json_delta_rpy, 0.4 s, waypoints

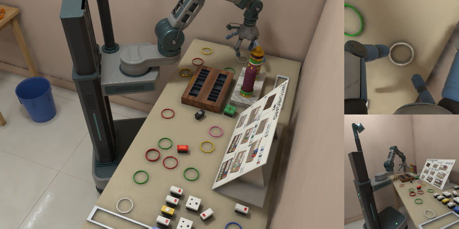R 626 91 62, 0 0 -100, 85 52 0, 65, tips 0 -42 158, 124 0 138, 0 42 157, -124 0 138. Base. Camera 83 -1279 1134, 8 67 -74, 99 -12 0

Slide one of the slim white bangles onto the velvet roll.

{"arm": {"position": {"x": -0.4, "y": -1.1, "z": -40.0}, "rotation": {"roll": 0.0, "pitch": 0.0, "yaw": -1.8}, "grip": 0.36, "thumb": {"thumb_x": 0.0, "thumb_y": 3.0, "thumb_z": -1.0}, "index": {"index_x": -2.5, "index_y": 0.0, "index_z": 2.5}, "middle": {"middle_x": 0.0, "middle_y": -3.5, "middle_z": -1.0}, "ring": {"ring_x": 2.5, "ring_y": 0.0, "ring_z": 2.0}}}
